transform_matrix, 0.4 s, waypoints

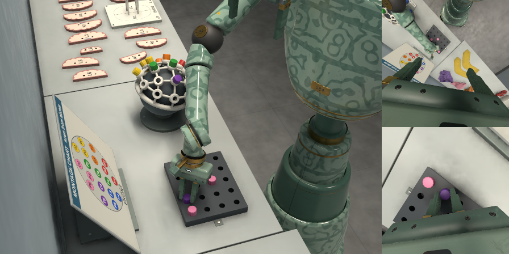R 516 -157 845, 24 9 -97, 34 -94 -1, 23. L 405 -74 1413, 0 0 -100, 0 100 0, 110. Base. Camera 1180 427 1959, -55 -48 -69, -67 74 2
right matrix: 0.911 0.337 0.238 0.516 0.324 -0.942 0.092 -0.157 0.255 -0.007 -0.967 0.845; gripper: 0.023
left matrix: -1.000 0.000 0.000 0.405 0.000 1.000 0.000 -0.074 0.000 0.000 -1.000 1.413; gripper: 0.110
base: 0.000 0.000 0.000

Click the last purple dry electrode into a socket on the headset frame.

right matrix: 0.917 0.338 0.214 0.509 0.340 -0.940 0.028 -0.163 0.210 0.047 -0.976 0.907; gripper: 0.012
